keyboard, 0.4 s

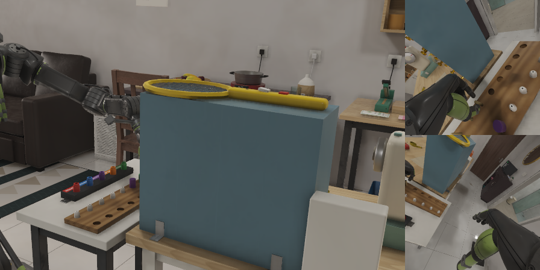R -496 250 1003, 0 100 0, 81 0 -59, 96, tips 15 -12 123, 21 106 124, 4 106 125, -13 107 122, -28 104 102. L -134 478 1212, 1 100 -4, -64 4 76, 7, tips 15 -31 125, 16 -63 125, 7 -43 74, -10 -40 66, -21 -39 59. Base. Camera 538, 1 27 96, 100 -4 0

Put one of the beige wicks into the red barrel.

L> f5 s1 x4 thumb 0 -2 -1 index 0 1 0 ring 0 0 -2
